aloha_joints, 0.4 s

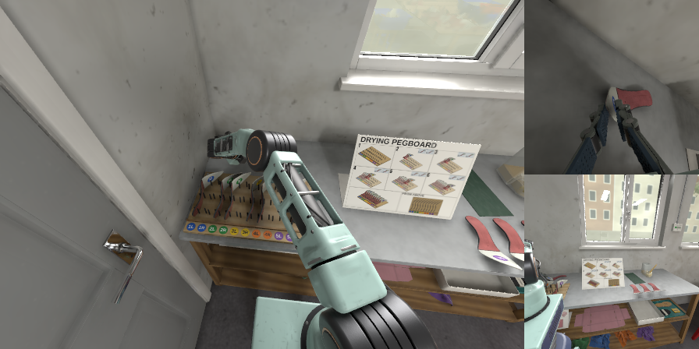R joints -24 80 24 53 -89 61 -133, 734 249 54, 62 -42 -66, 32 -64 70, 15. Torso joints 409. Base. Head 6 49. Camera -2 143 763, 66 7 -75, 10 -99 0
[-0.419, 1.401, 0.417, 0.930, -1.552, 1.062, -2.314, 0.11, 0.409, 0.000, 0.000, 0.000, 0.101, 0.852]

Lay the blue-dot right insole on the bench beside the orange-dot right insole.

[-0.419, 1.402, 0.418, 0.929, -1.551, 1.062, -2.315, 0.00, 0.409, 0.000, 0.000, 0.000, 0.098, 0.850]
